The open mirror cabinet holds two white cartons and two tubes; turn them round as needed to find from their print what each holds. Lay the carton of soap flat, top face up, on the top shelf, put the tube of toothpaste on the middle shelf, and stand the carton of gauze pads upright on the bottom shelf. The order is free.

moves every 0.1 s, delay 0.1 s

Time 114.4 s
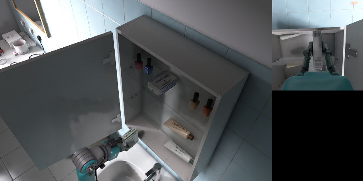C548 R490732390567544559434500575025

hold
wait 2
R500498500
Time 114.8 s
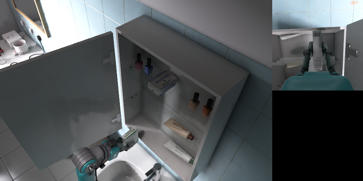C548 R490732390568544559434500575025

hold
hold
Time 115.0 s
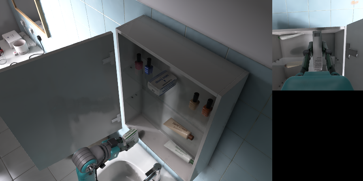C548 R490731390568544559434500575025

hold
R504500504
R511501510499500501500
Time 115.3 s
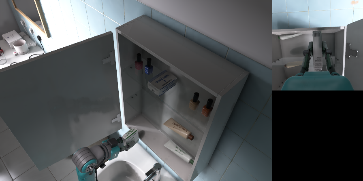C548 R490731390568544559434500575025

R521501519498500501500
R529501526498500502500
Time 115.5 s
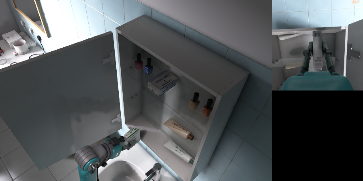C548 R493732392567545559434500575025

R533503529498500502500
R531502528498500502500
